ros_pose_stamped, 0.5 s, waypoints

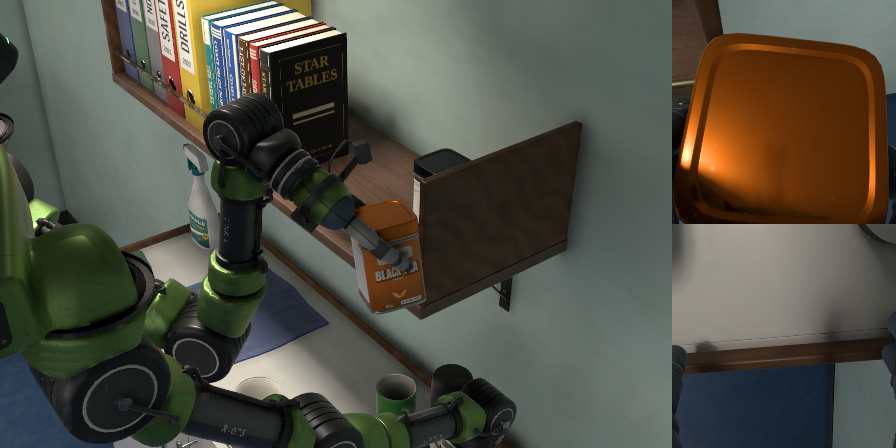R 600 -222 944, 0 0 -100, 100 0 0, 126, tips 0 -75 146, 12 74 147, -12 74 147. L 471 -224 1556, 64 -30 -71, -30 -95 12, 67, tips 0 42 145, 12 -41 146, -12 -42 146. Camera -108 -958 2173, 48 70 -53, 82 -57 -2
right_pose: {position: {x: 0.6002, y: -0.2220, z: 0.9444}, orientation: {x: -0.707, y: -0.707, z: 0.001, w: 0.001}}
right_gripper: {position: 0.1261}
right_thumb: {thumb_x: 0.0000, thumb_y: -0.0748, thumb_z: 0.1456}
right_index: {index_x: 0.0115, index_y: 0.0736, index_z: 0.1467}
right_middle: {middle_x: -0.0115, middle_y: 0.0736, middle_z: 0.1467}
left_pose: {position: {x: 0.4709, y: -0.2241, z: 1.5555}, orientation: {x: 0.917, y: -0.119, z: 0.363, w: 0.115}}
left_gripper: {position: 0.0666}
left_thumb: {thumb_x: 0.0000, thumb_y: 0.0423, thumb_z: 0.1446}
left_index: {index_x: 0.0115, index_y: -0.0411, index_z: 0.1463}
left_middle: {middle_x: -0.0115, middle_y: -0.0417, middle_z: 0.1464}

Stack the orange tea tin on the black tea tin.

right_pose: {position: {x: 0.6002, y: -0.2218, z: 0.9446}, orientation: {x: -0.707, y: -0.707, z: 0.000, w: 0.000}}
left_pose: {position: {x: 0.5111, y: -0.2585, z: 1.6948}, orientation: {x: 0.914, y: -0.120, z: 0.370, w: 0.116}}
left_gripper: {position: 0.0517}
left_thumb: {thumb_x: 0.0000, thumb_y: 0.0054, thumb_z: 0.1346}
left_index: {index_x: 0.0115, index_y: -0.0095, index_z: 0.1393}
left_middle: {middle_x: -0.0115, middle_y: -0.0100, middle_z: 0.1400}
